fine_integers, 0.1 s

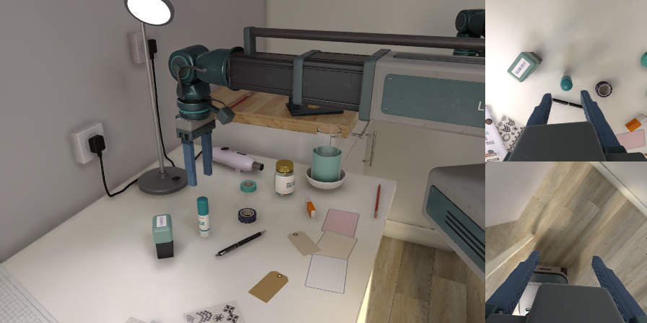R 794 -169 158, 0 0 -100, 0 -100 0, 80. L 418 640 158, 1 1 -100, 79 -62 0, 44. Camera -338 618 556, 89 -8 -44, -11 -99 -3
79378,-16910,15794,31410,0,-20,8000,41784,64043,15786,-28215,-13704,-167,4371

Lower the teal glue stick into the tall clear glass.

79440,-16963,15139,31417,1,-4,8000,41851,63998,15131,-28221,-13709,-168,4371
